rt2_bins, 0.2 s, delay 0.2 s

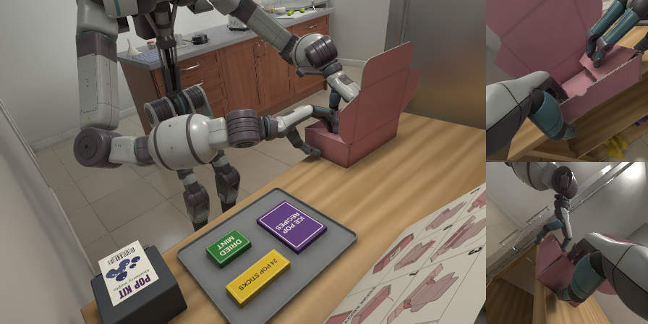R 667 61 930, 44 51 -74, 8 80 60, 59, tips 21 18 153, 30 98 154, 6 97 155. L 642 227 900, 9 -1 -100, -99 10 -10, 56, tips 22 -20 153, 30 -96 155, 6 -97 155. Base. Camera 1120 -558 1363, -68 49 -54, 65 75 -14

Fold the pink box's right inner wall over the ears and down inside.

0 131 127 128 108 135 130 152 128 129 128 128 126 128 128 127 128 128 128 128 128 128 128 136 128 128 128 128 128 127 128 128 128 128 128 128
